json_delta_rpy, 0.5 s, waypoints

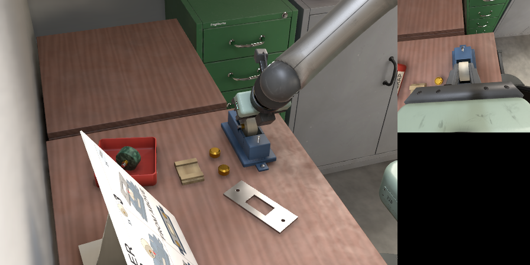R 432 -207 77, 1 -61 -79, -100 -1 0, 23. Camera 807 679 774, -22 -76 -61, -96 28 0

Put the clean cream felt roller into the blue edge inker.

{"arm": {"position": {"x": 0.1, "y": 0.2, "z": -10.4}, "grip": 0.01}}
